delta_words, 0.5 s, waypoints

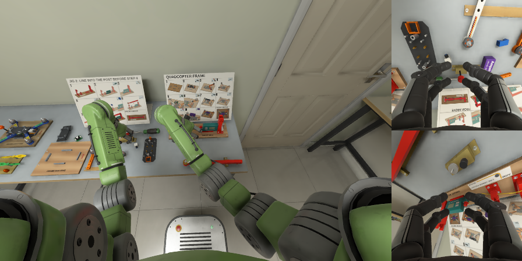R -8 629 447, 43 86 28, -79 21 57, 32, tips 18 -24 146, 18 24 147, -18 24 147, -18 -24 147. L -373 625 401, -7 98 18, -100 -7 -5, 21, tips 18 19 147, 18 -18 147, -18 -19 146, -18 19 147. Base. Head -2 54. Camera 740, 0 81 59, 100 0 0

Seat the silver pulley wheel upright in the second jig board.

R left 7 down 4 near 25 tipaway 13 cw 32 tipright 3 open 1t500500500i500499500m500500500r500501500 L right 0 tipaway 0 open 1t500499500i500500500m500500500r500501500 B500500500
